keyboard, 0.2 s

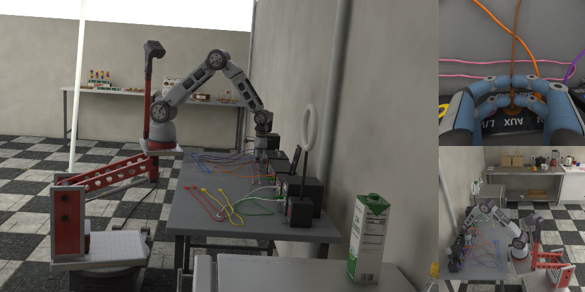R 251 577 2259, 2 100 7, -2 -7 100, 0, tips 18 -8 130, 18 7 130, -18 10 130, -18 -10 130. Base. Camera 1420, 1 21 98, 100 -7 0

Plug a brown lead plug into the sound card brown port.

> r1 z19 thumb 0 -4 1 index 0 6 2 middle 0 7 2 ring 0 -6 2
